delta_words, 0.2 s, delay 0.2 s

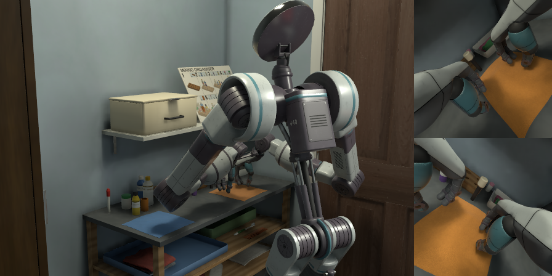R 191 680 2339, 2 100 0, -79 1 61, 29, tips 22 33 154, 30 83 155, 6 82 154. L 91 673 2217, -1 100 -1, 51 -1 -86, 29, tips 21 -34 153, 29 -82 154, 6 -83 154. Base. Camera 718, 0 19 98, 100 0 0

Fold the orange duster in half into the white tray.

R right 15 down 9 away 19 ccw 2 open 1t500500500i500500500m500500500 L right 20 down 19 away 22 ccw 1 open 1t500500500i500500500m500500500 B500500500
